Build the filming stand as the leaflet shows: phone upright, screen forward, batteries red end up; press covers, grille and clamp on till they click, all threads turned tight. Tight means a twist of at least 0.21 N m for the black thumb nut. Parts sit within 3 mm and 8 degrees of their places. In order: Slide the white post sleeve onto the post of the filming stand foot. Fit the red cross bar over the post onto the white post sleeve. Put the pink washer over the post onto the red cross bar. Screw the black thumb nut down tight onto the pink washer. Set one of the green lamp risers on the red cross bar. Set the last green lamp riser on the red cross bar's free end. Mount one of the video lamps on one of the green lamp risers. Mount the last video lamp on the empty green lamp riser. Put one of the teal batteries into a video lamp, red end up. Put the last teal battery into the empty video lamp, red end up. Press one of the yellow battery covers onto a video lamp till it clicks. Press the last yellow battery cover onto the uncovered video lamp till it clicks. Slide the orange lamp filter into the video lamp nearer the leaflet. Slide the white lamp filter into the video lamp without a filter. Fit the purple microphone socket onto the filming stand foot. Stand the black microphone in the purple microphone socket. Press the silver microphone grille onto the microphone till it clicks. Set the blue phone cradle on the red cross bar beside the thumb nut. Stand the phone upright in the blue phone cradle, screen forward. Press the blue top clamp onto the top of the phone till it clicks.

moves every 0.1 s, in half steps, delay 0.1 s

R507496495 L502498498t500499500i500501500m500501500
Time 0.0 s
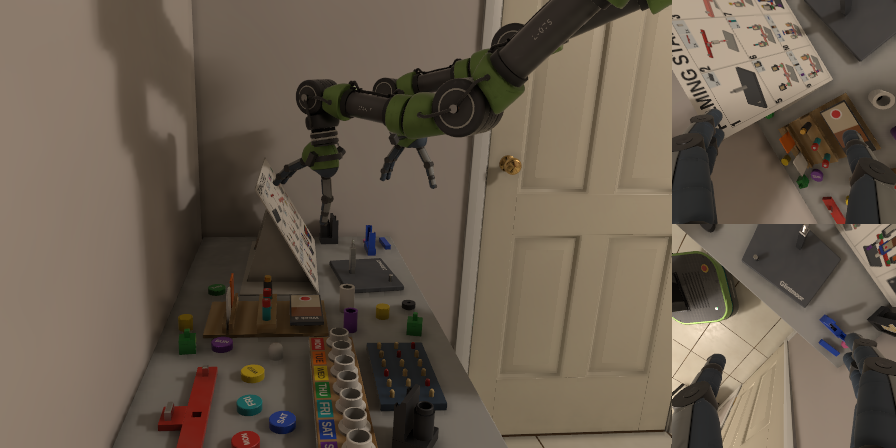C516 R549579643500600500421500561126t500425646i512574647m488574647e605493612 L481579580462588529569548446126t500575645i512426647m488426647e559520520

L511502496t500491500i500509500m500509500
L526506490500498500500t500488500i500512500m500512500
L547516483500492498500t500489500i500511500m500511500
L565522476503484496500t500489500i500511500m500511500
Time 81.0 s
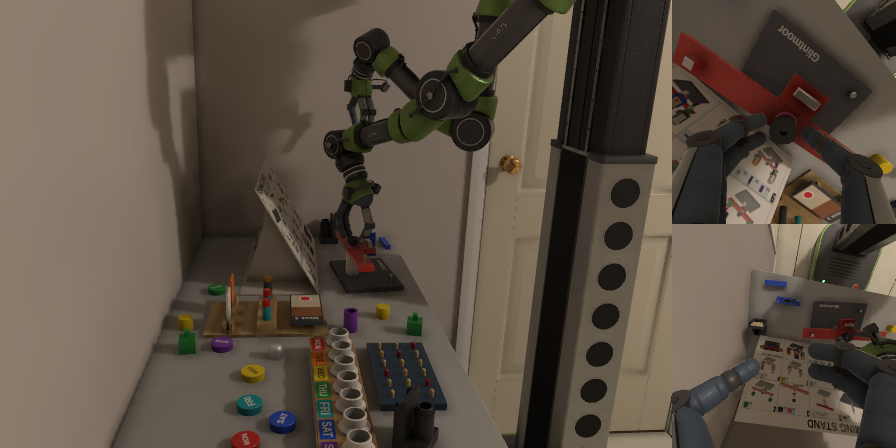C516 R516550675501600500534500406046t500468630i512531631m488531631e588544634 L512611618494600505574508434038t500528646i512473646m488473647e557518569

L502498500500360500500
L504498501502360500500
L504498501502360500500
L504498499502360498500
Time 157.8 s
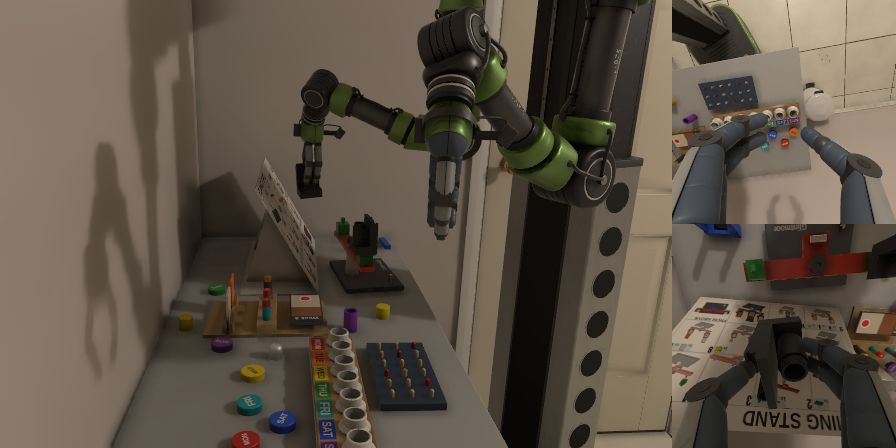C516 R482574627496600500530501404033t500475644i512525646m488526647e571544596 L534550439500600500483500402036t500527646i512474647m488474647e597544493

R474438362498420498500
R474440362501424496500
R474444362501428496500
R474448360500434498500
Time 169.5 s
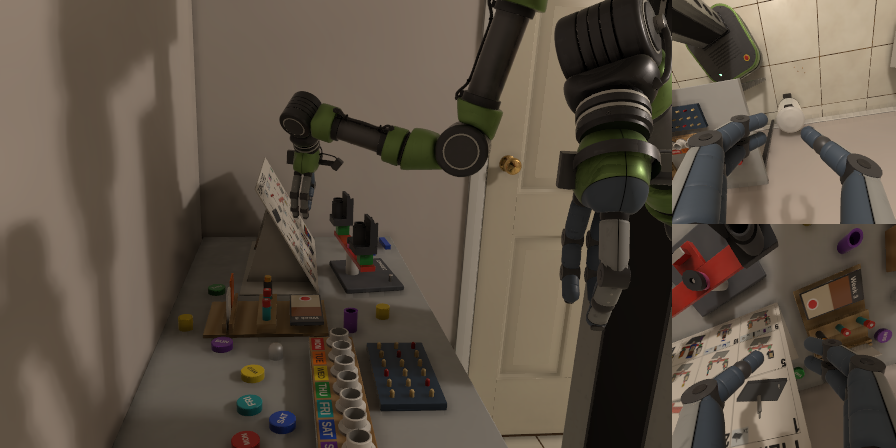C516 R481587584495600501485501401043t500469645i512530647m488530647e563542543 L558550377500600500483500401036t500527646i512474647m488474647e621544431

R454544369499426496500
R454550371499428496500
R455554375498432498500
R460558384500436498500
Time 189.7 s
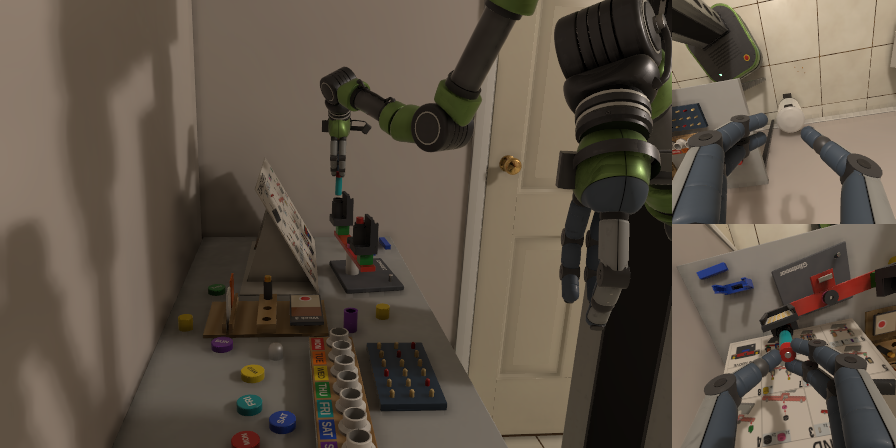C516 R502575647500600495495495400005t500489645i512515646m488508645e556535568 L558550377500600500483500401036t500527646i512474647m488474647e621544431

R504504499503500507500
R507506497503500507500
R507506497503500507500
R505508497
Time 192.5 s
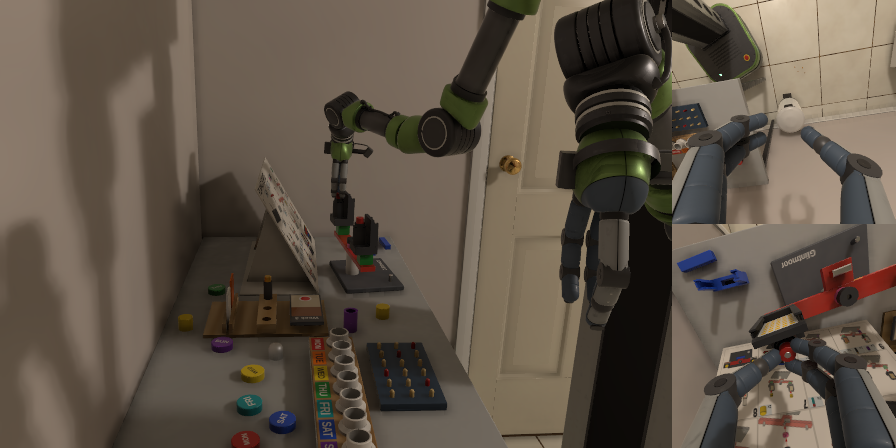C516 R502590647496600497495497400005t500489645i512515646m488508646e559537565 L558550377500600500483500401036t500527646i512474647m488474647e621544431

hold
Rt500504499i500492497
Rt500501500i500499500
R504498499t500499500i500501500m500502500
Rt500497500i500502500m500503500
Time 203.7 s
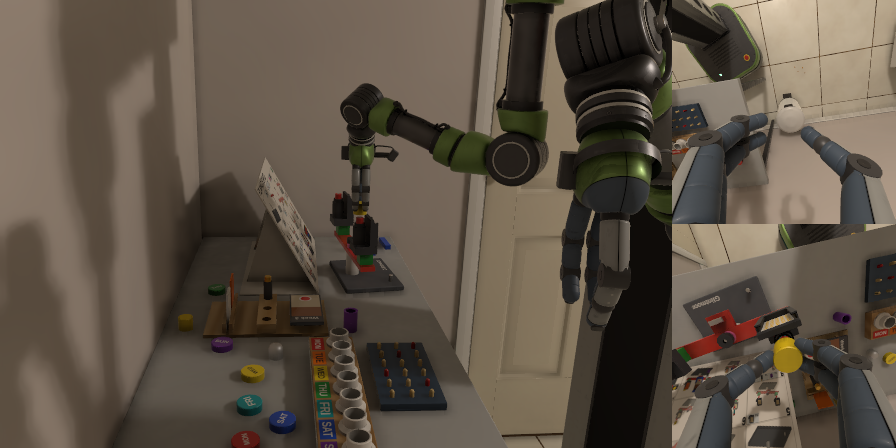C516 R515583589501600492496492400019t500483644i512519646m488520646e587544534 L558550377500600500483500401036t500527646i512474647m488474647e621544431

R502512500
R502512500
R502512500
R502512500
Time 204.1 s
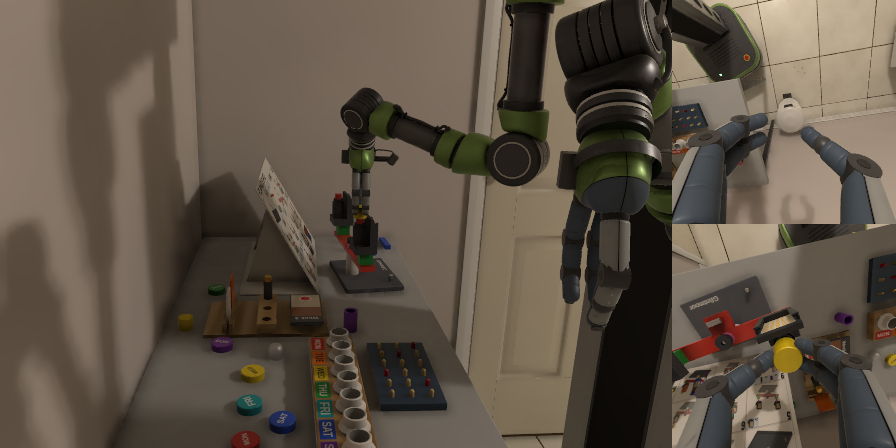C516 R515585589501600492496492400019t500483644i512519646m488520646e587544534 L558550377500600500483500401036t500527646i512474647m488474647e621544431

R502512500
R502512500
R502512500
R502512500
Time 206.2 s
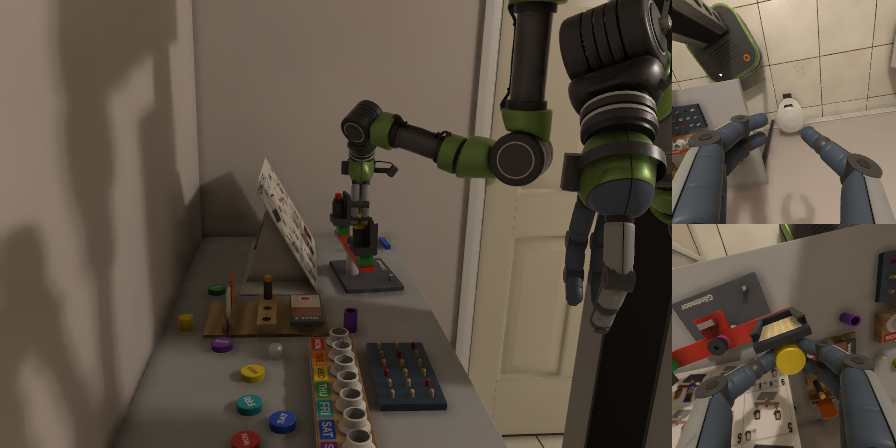C516 R515592589500600492496492400019t500486642i512521646m488522646e588544533 L558550376500600501483501401036t500527646i512474647m488474647e621544431

R504502501
R504498501
R504498501
hold
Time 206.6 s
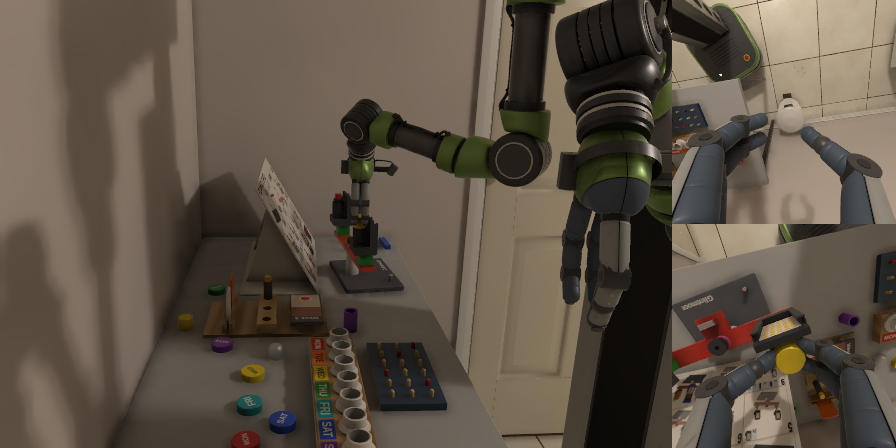C516 R515591589501600492496492400019t500486642i512521646m488522646e588544533 L558550376500600500483500402036t500527646i512474647m488474647e621544431

hold
Rt500524488i500476491m500476491
R502498500t500509497i500492498m500492498
Rt500499500i500501500m500501500
Rt500498500i500502500m500502500
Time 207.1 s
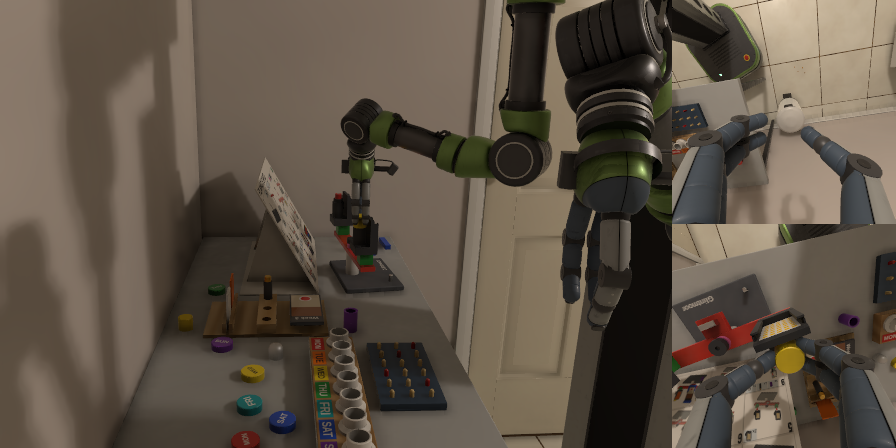C516 R515591589501600492496492400020t500485643i512522646m488522646e588544533 L558550376500600500483500401036t500527646i512474647m488474647e621544431

R502500500t500498500i500503500m500503500
Rt500497500i500504500m500504500
Rt500489501i500507500m500507500
Rt500487502m500505500
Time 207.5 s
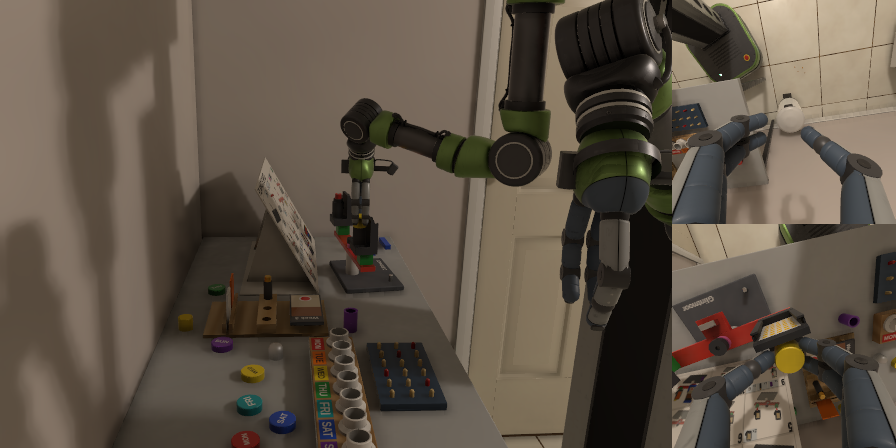C516 R515591589501600492496492400027t500482643i512525647m488526646e588544533 L558550377500600500483500401036t500527646i512474647m488474647e621544431

Rt500490502i500503500m500502500
Ri500501500
R502496500
R502484500
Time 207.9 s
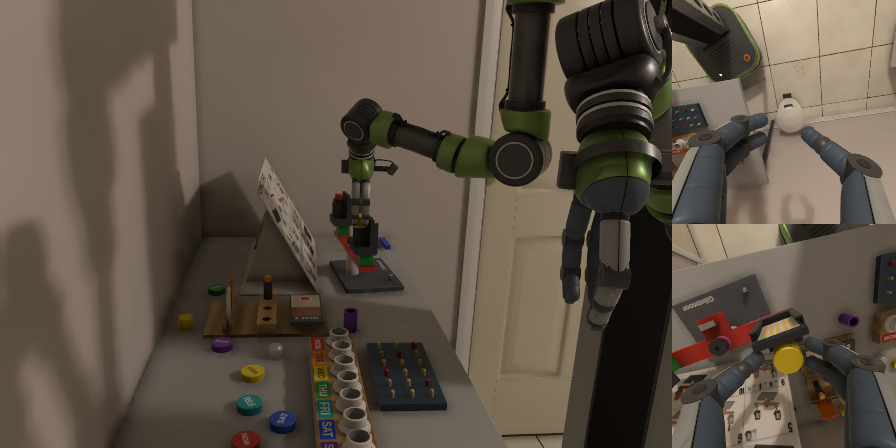C516 R515591589501600492496492400044t500469645i512530647m488530646e588544533 L558550377500600500483500401036t500527646i512474647m488474647e621544431

R498468498
R483452491502498502500
R462444482502492502500
R432450467503486507500
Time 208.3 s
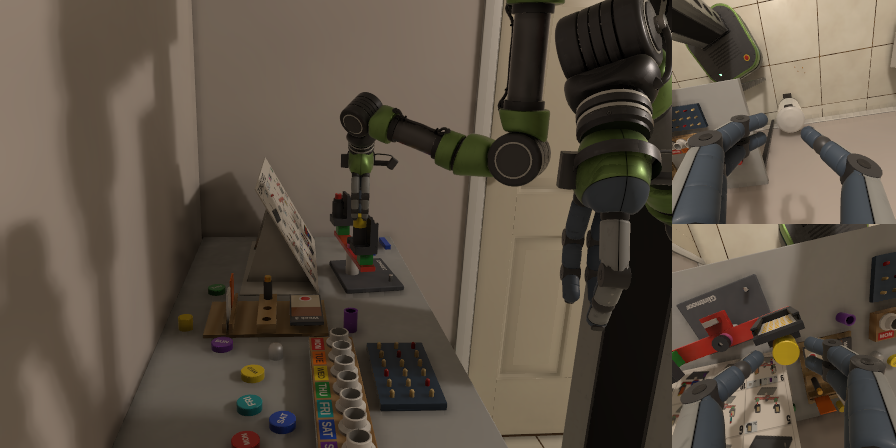C516 R514586588501600492496492400044t500469645i512530647m488530646e587544534 L558550377500600500483500401036t500527646i512474647m488474647e621544431

R404458454505480509500
R382472440504476511500
R371482434504474513500
R371494434504474513500
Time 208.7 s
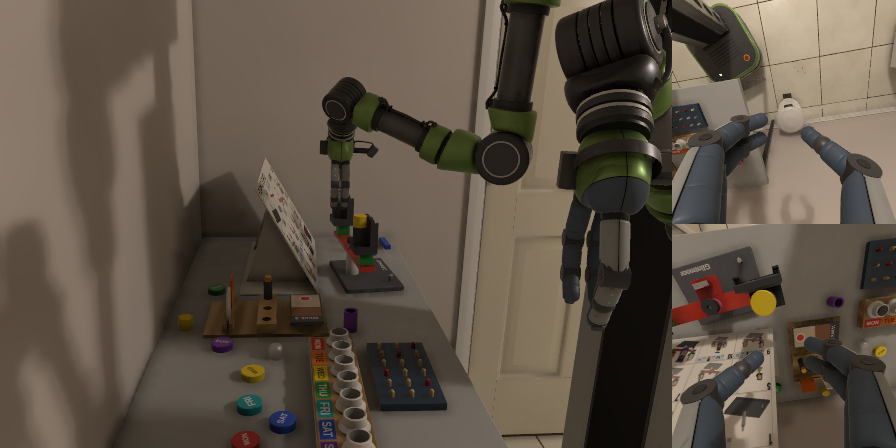C516 R499579581497600495507495400044t500469645i512530647m488530646e580544537 L558550377500600500483500401036t500527646i512474647m488474647e621544431

R376504437504474513500
R393512446502478512500
R412520455500482512500
R440528470501488508500
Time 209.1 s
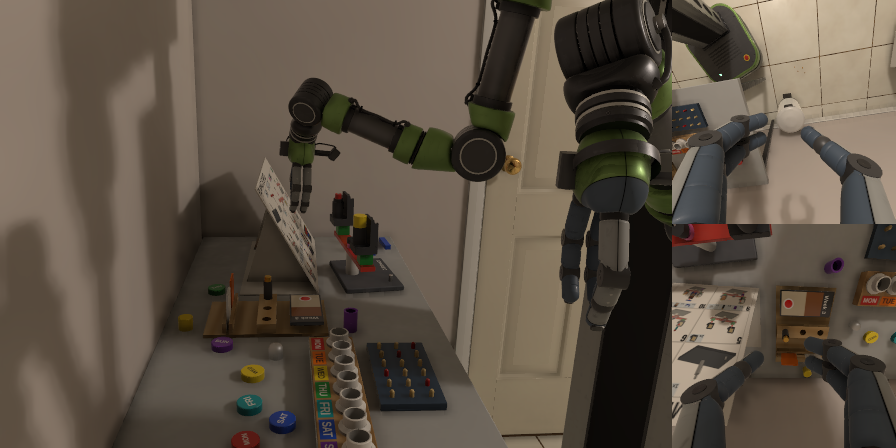C516 R476579570491600497523499403044t500469645i512530647m488530646e568543539 L558550377500600500483500401036t500527646i512474647m488474647e621544431

R462530482501492506500
R483522491
hold
hold
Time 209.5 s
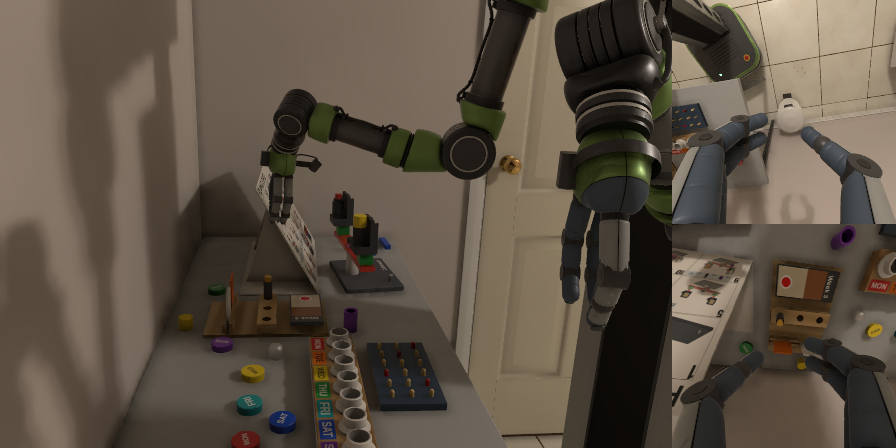C516 R467584566488599496528500404044t500469645i512530647m488530646e564542539 L558550377500600500483500401036t500527646i512474647m488474647e621544431

hold
B500499501
B499492507
B498481520
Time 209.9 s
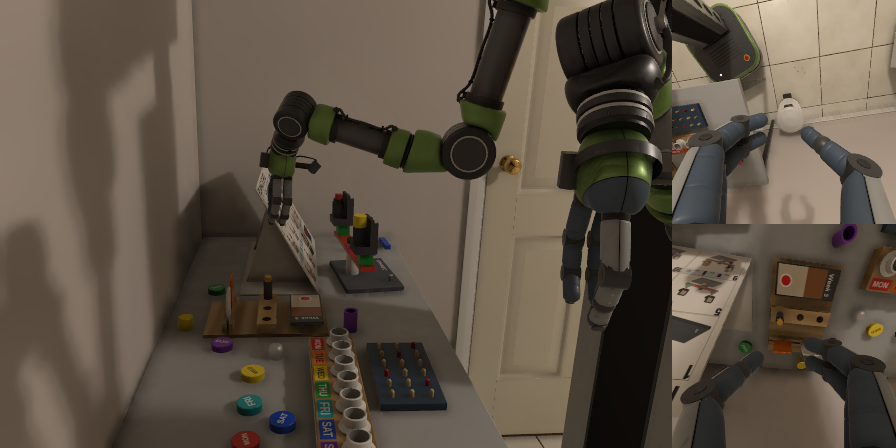C516 R467584566487599496529500404044t500469645i512530647m488530646e564542539 L558550377500600500483500401036t500527646i512474647m488474647e621544431

B498468534
B498457545
B497449552
B497445557
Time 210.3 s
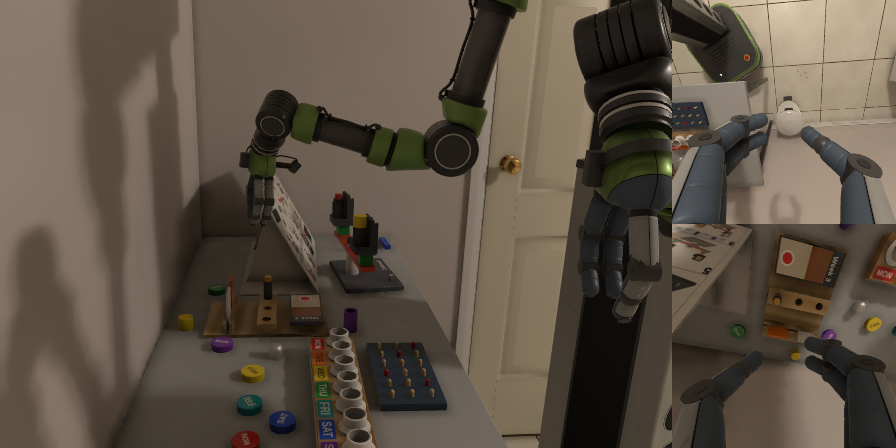C516 R454584561487599495539500408044t500469645i512530647m488530646e555542545 L566550384500600501494501400036t500527646i512474647m488474647e622544443

B497445558
R503498496500498500500 B497448555
R503498494 B498455548
B498465538
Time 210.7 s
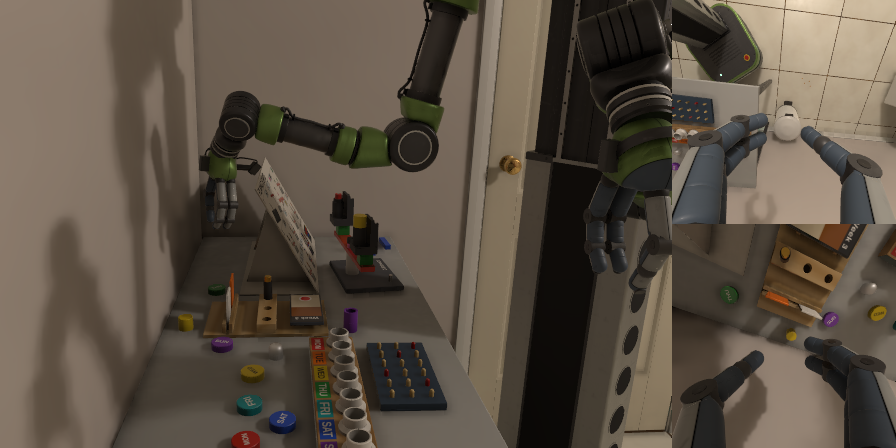C516 R435585554489599493555500416044t500469645i512530647m488530646e538542554 L576550399500600500511500401036t500527646i512474647m488474647e621544465

B499477526
B499489512
hold
hold
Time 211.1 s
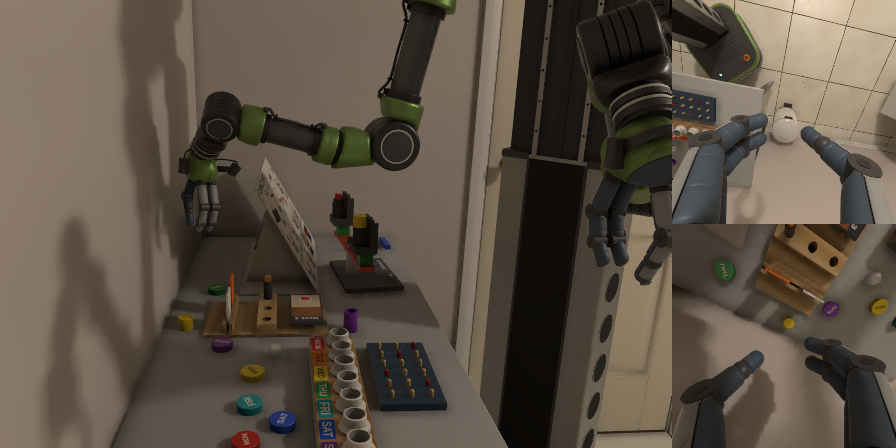C516 R428585549490599492561500420044t500469645i512530647m488530646e529542557 L579550403500600500518500402036t500527646i512474647m488474647e620544476

hold
hold
hold
hold
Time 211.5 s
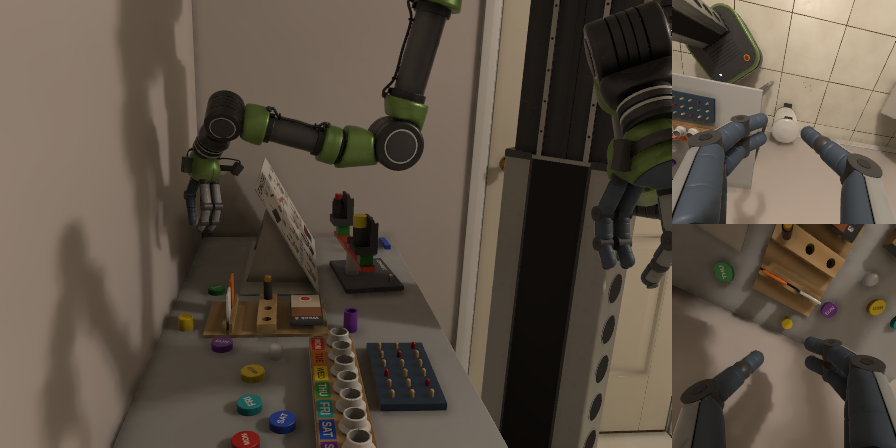C516 R429584549489599492560500420044t500469645i512530647m488530646e529542557 L580550402500600500518500402036t500527646i512474647m488474647e620544475

hold
hold
hold
R501510496
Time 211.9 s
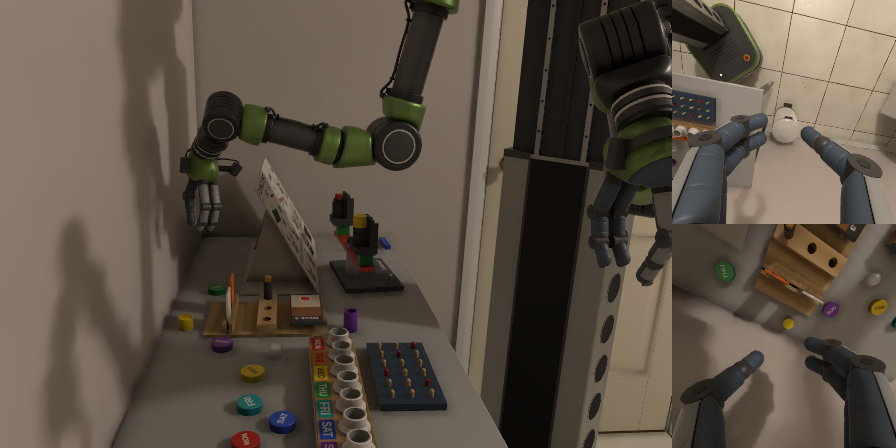C516 R429584549489599492560500420044t500469645i512530647m488530646e529542557 L579550403500600500518500402036t500527646i512474647m488474647e620544476

R497524493
R491544491
R488562488
R486582484
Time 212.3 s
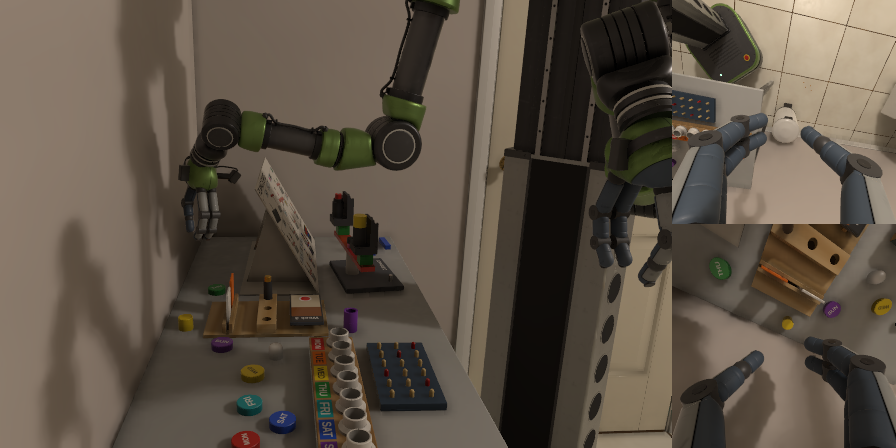C516 R428590548490599492560500420044t500469645i512530647m488530646e528542557 L579550403500600500518500402036t500527646i512474647m488474647e620544476

R485596479
R485604477
R483604479500500502500
R487596482
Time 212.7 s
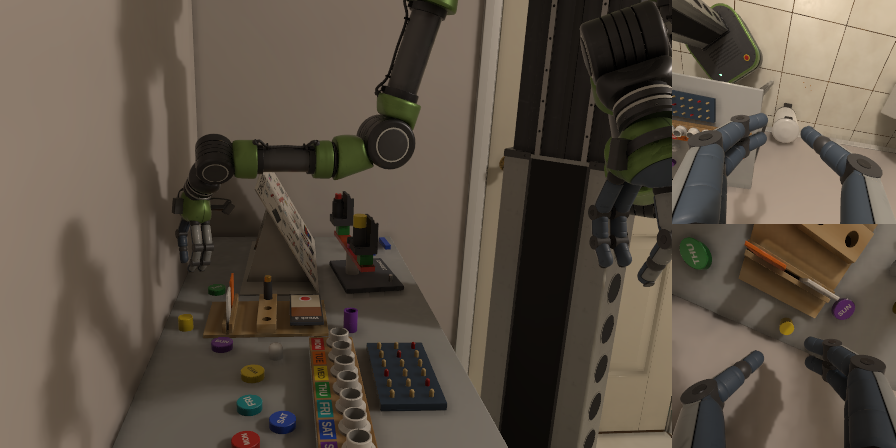C516 R425607544490599492560500420044t500469645i512530647m488530646e525541556 L579550403500600500518500402036t500527646i512474647m488474647e620544476

R488582486
R494564489
R495546493
R501526496
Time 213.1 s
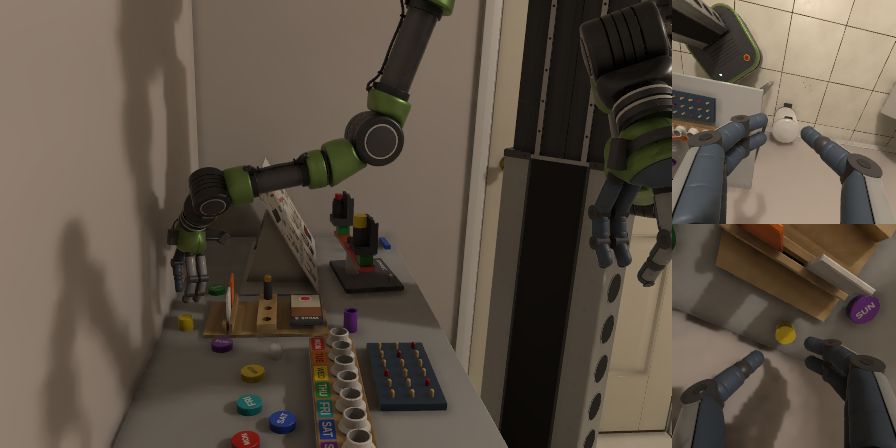C516 R422621542489599492560500420044t500469645i512530647m488530646e519539554 L579550403500600500518500402036t500527646i512474647m488474647e620544476

hold
R502500500
hold
hold
R500508502
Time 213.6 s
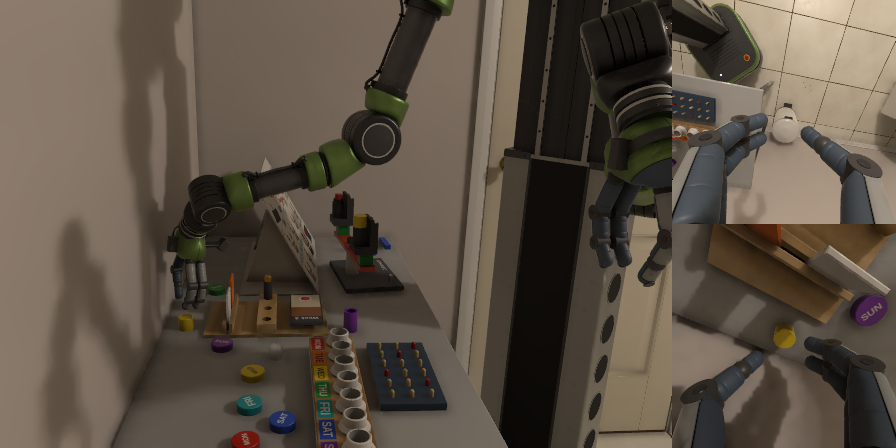C516 R422623541489599492560500420044t500469645i512530647m488530646e518539553 L579550403500600500518500402036t500527646i512474647m488474647e620544476

R500518502
R499530504
R499536504
R499538504
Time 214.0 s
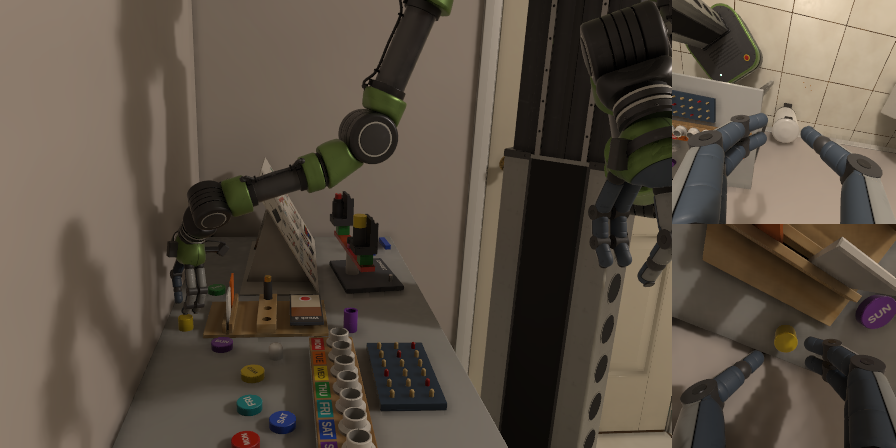C516 R422627542489599492560500420044t500469645i512530647m488530646e516538553 L579550403500600500518500402036t500527646i512474647m488474647e620544476

R500536502
R502530502
R502522500
R502512500
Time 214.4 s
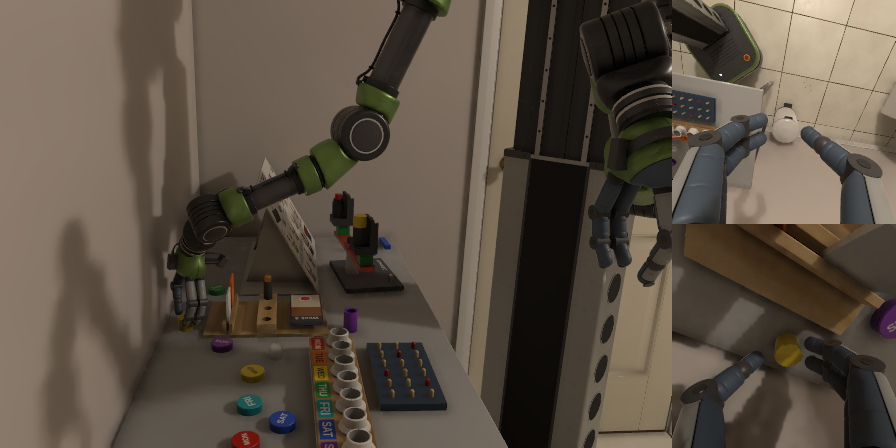C516 R421634542489599492560500420044t500469645i512530647m488530646e512537552 L579550403500600500518500402036t500527646i512474647m488474647e620544476

hold
hold
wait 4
R504498501
hold
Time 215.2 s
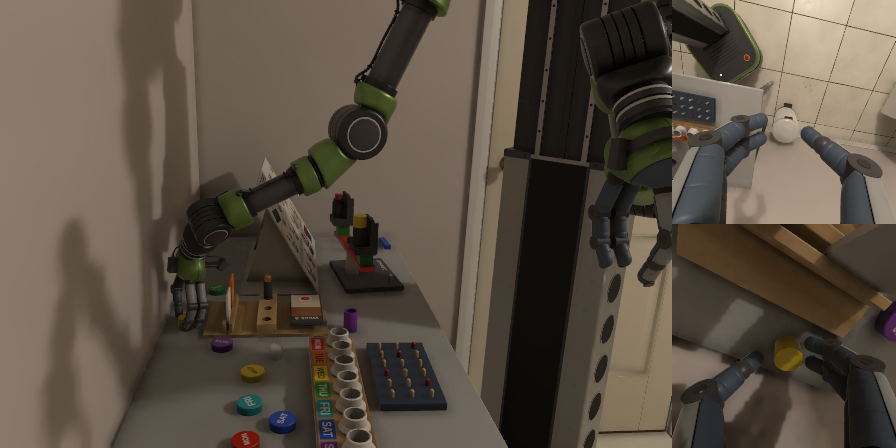C516 R421635542489599492560500420044t500469645i512530647m488530646e511536552 L579550403500600500518500402036t500527646i512474647m488474647e620544476

hold
hold
R502498500t500503500i500496500m500496500
Rt500504500i500495500m500495500
Rt500504500i500495500
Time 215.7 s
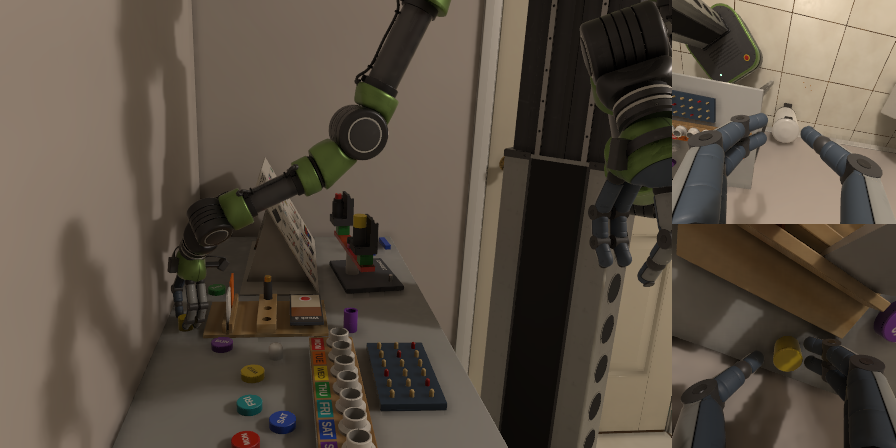C516 R422635542489599492560500420041t500470645i512529647m488529646e511536552 L579550403500600500518500402036t500527646i512474647m488474647e620544476

Rt500504500i500495500m500495500
Rt500504500i500495500m500495500
Rt500504500i500495500
Rt500504500i500495500m500495500
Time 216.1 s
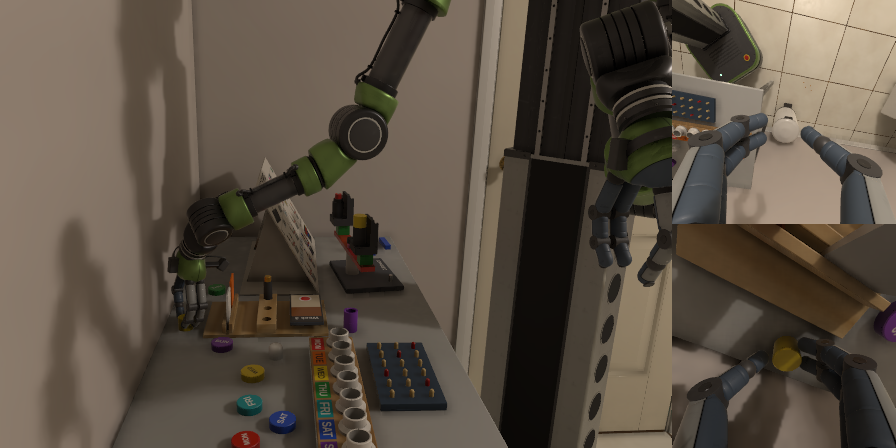C516 R422635542489599492560500420030t500475645i512523647m488523646e511536552 L579550403500600500518500402036t500527646i512474647m488474647e620544476

Rt500504500i500495500m500495500
Rt500504500i500495500
Rt500501500i500499500m500499500
R502498500t500514495i500489496m500489496
Rt500528486i500478490m500478491
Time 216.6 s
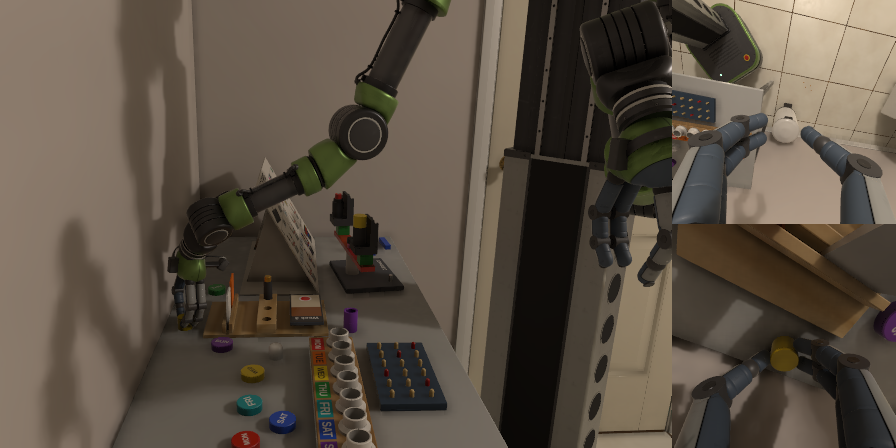C516 R422635542489599492560500420024t500478646i512519647m488520647e511536552 L579550403500600500518500402036t500527646i512474647m488474647e620544476

R502496500t500536479i500471485m500471486
R502482498t500534480
R505464497t500533481i500470485m500470485
R513442484498496500500t500532482
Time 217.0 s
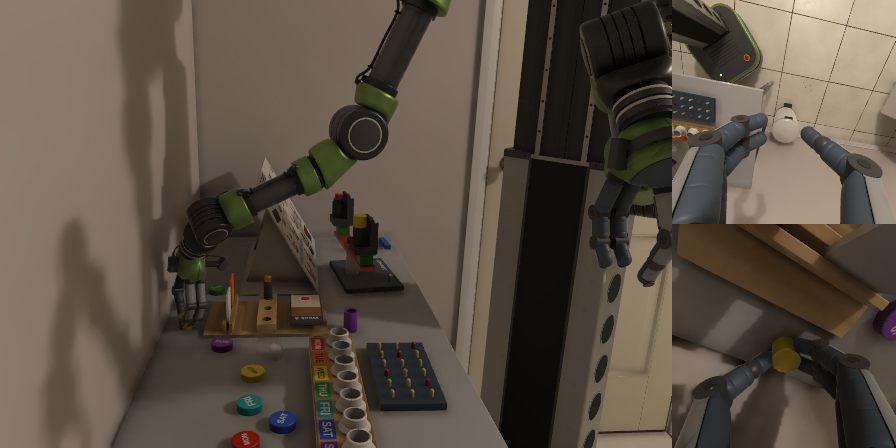C516 R422634542489599492560500420019t500482643i512518646m488519646e511536552 L579550403500600500518500402036t500527646i512474647m488474647e620544476

R525428470498490500500
R541420446498482500500
R555416424498476500500
R568418404498470498500
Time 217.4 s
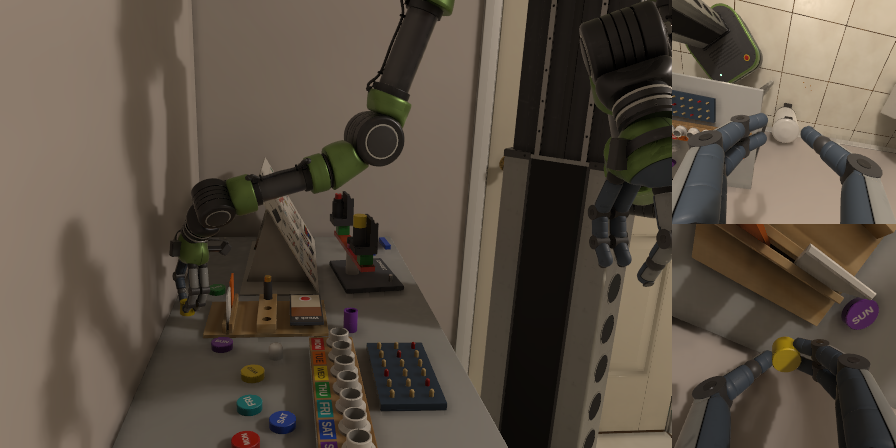C516 R425623537490599491564500423019t500482643i512518646m488519646e521540553 L579550403500600500518500402036t500527646i512474647m488474647e620544476

R576420393498468498500
R581426386498468498500
R582430384496468497500
R582434382496468497500
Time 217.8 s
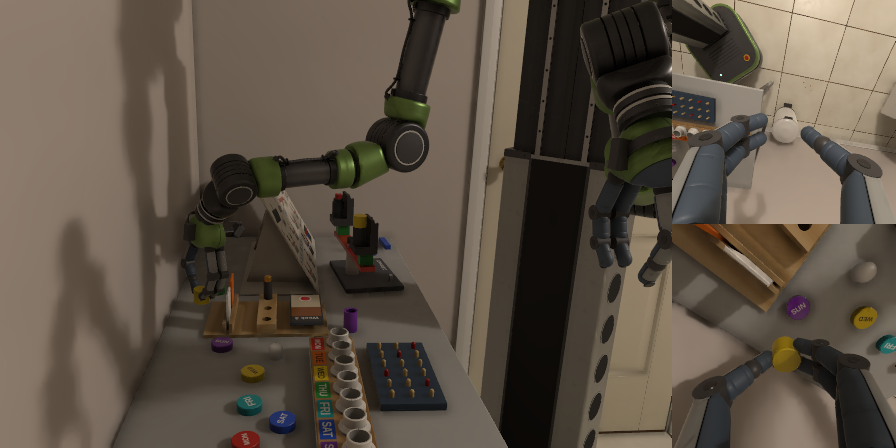C516 R437609519492599489577499436019t500482643i512518646m488519646e532543553 L579550403500600500518500402036t500527646i512474647m488474647e620544476

R582436382498468498500
R584438380499468496500
R585438378499468496500
R585438378497470495500
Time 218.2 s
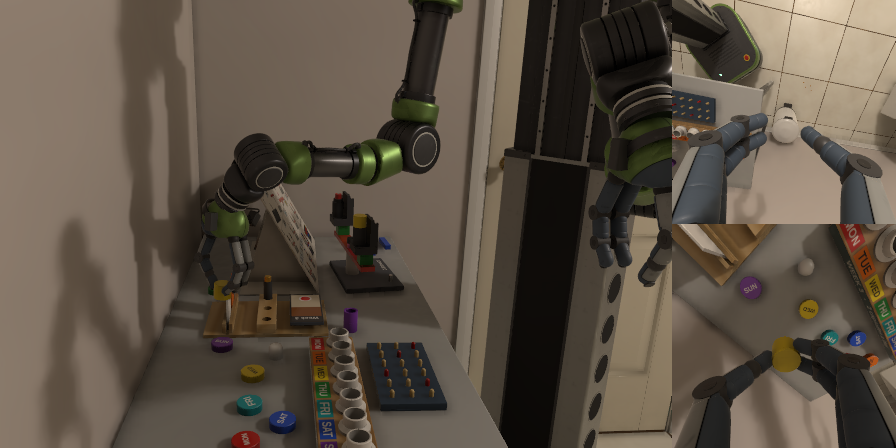C516 R452598498496599487588498453019t500482643i512518646m488519646e536543552 L579550403500600500518500402036t500527646i512474647m488474647e620544476

R585440378498472498500
R584440380498474498500
R583438378498476498500
R584440380499478496500
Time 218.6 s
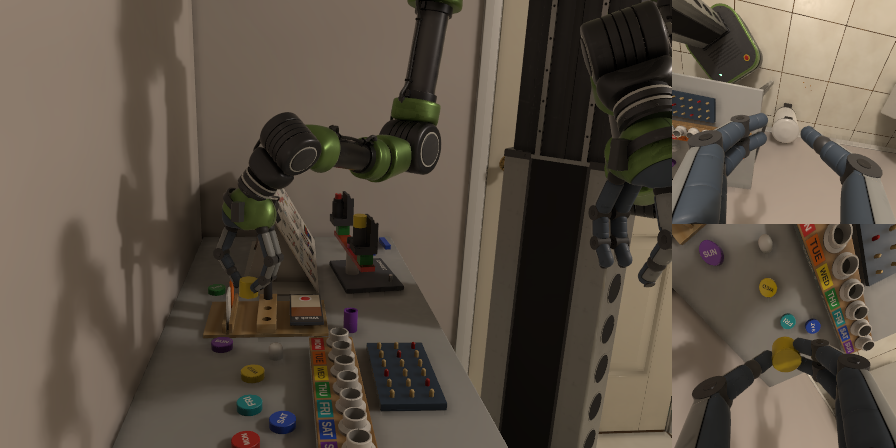C516 R467587476499599486595496469019t500482643i512518646m488519646e536542546 L579550403500600500518500402036t500527646i512474647m488474647e620544476

R582438380499480496500
R581440386498482498500
R576440391498486498500
R568446406498490498500
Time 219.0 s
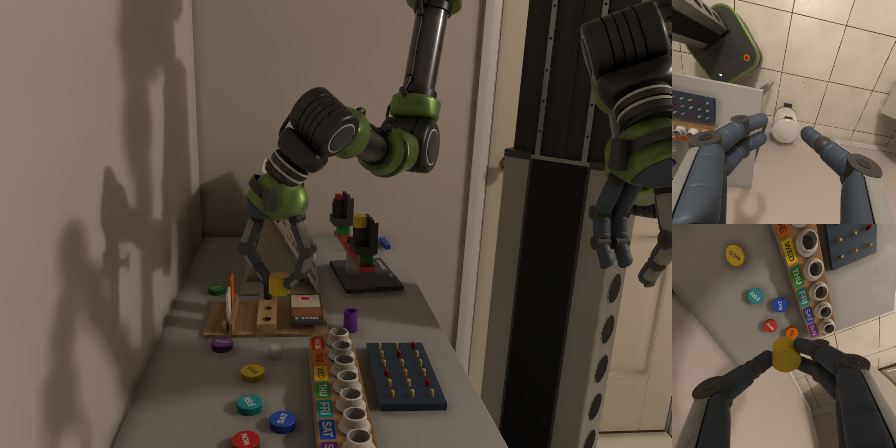C516 R481576454503599486598495481019t500482643i512518646m488519646e534539535 L579550403500600500518500402036t500527646i512474647m488474647e620544476

R558452420498492498500
R544462440
R531472458
R518482477t500531483i500469484m500469484
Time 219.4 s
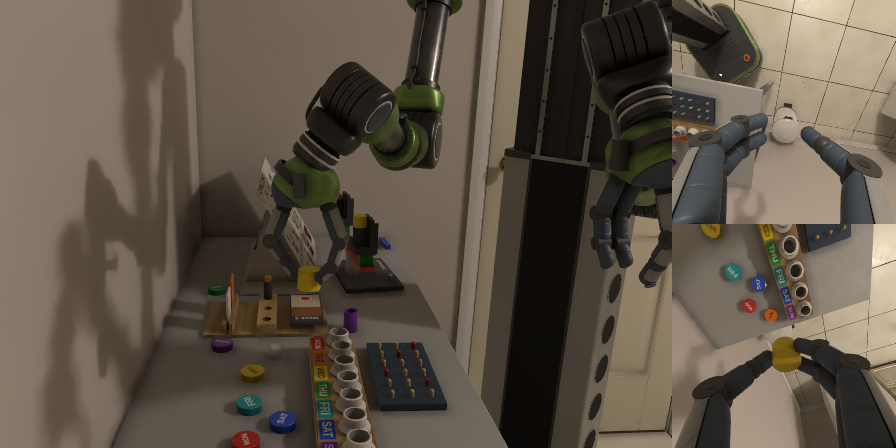C516 R492568439504599485599494486019t500482643i512518646m488519646e534535523 L580550403500600500518500402036t500527646i512474647m488474647e620544476

hold
hold
hold
hold
hold
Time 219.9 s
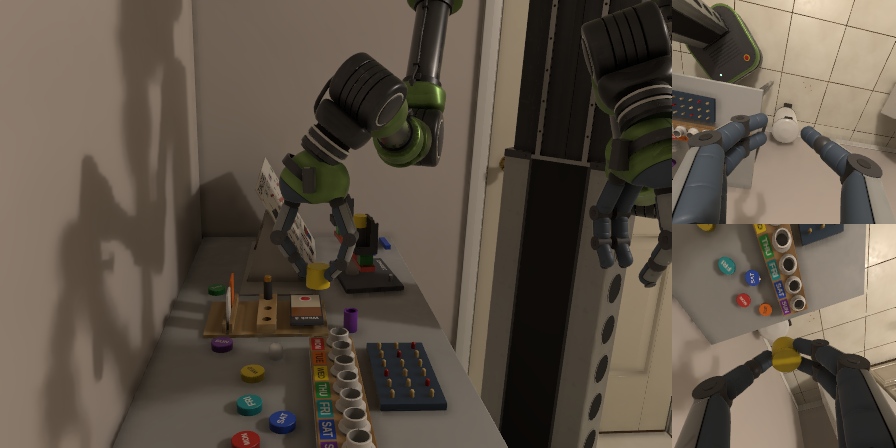C516 R494566436504599485599494486019t500482643i512518646m488519646e535534521 L580550403500600500518500402036t500527646i512474647m488474647e620544476

R499500504
R499500506
hold
R499498504
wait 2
B500500498
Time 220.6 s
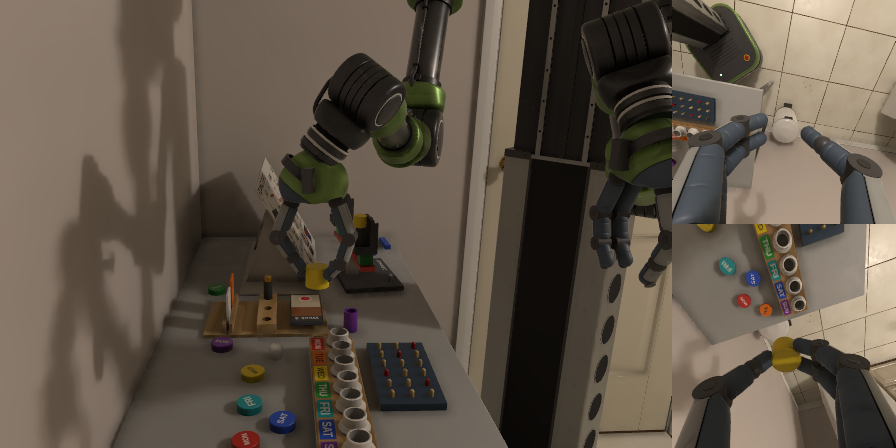C516 R494566436504599485599494486019t500482643i512518646m488519646e535534521 L580550403500600500518500402036t500527646i512474647m488474647e620544476

B499499493
B498498486
B498498479
B497497471
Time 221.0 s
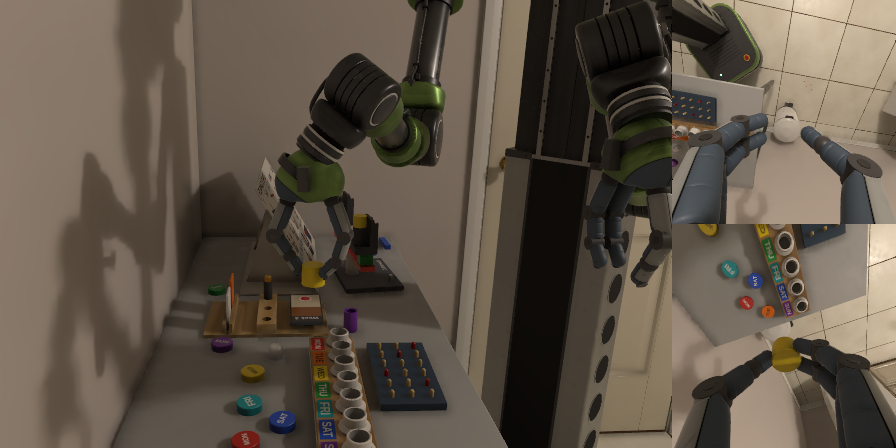C516 R492566439504599485599494484019t500482643i512518646m488519646e534534523 L577550403500600501516501401036t500527646i512474647m488474647e619544476

B496496464
B495495458
B495495452
B494494446
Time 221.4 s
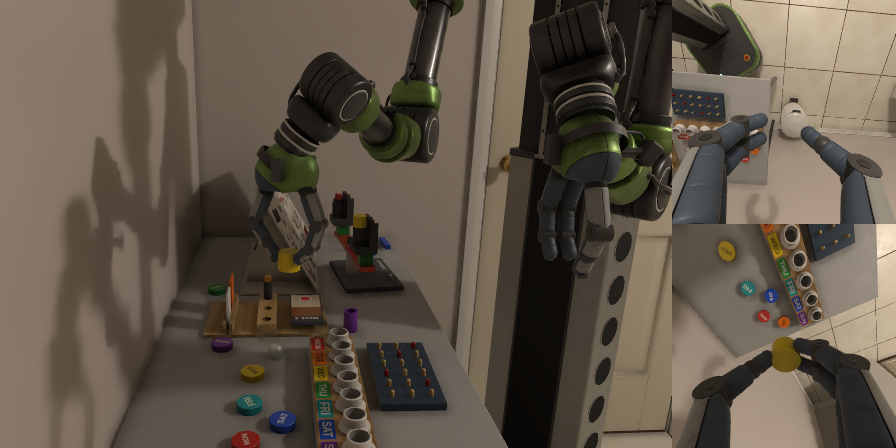C516 R482566453503599485596494474019t500482643i512518646m488519646e533534532 L563550409500600500505501400036t500527646i512474647m488474647e612544477

B493494440
B492493435
B492493431
Rt500531484 B492492428
